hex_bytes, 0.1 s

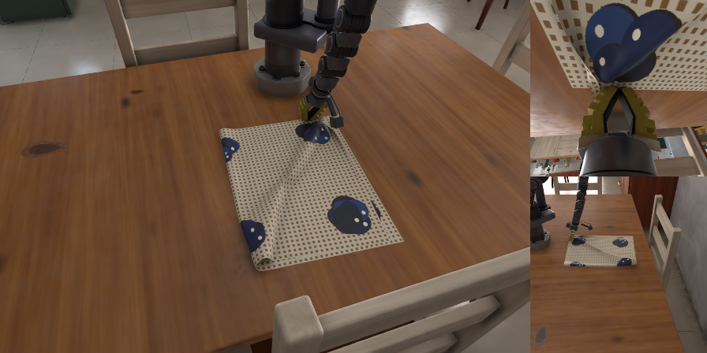R 113 551 724, -18 94 28, -96 -10 -26, 0. Camera 576, 0 74 68, 100 0 0

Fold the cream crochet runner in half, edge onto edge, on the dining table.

800800800800800800FFF
